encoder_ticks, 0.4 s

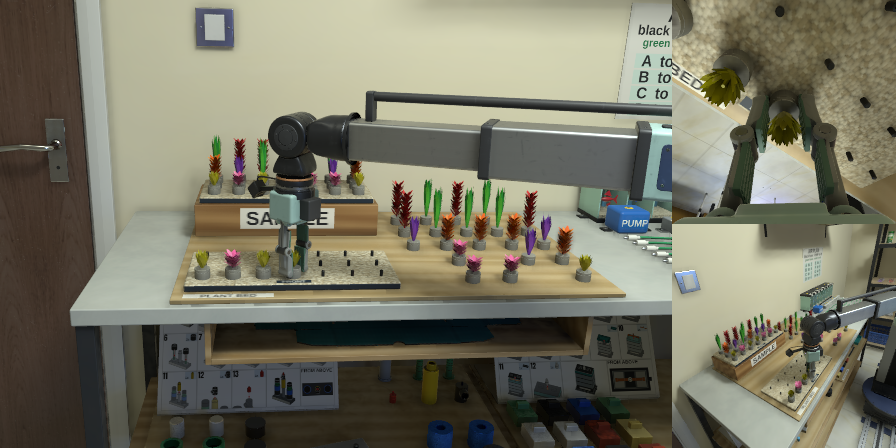R joints 28 89 183 186 0 -89 17, 783 -386 45, 0 0 -100, -70 -71 0, 26. Torso joints 658. Base. Camera 836 690 445, -11 -95 -29, -99 11 3
2364,3059,183,186,2047,1038,2242,26,658,0,0,2048

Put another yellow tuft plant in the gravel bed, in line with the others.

2364,3057,182,186,2047,1041,2242,44,658,0,0,2048
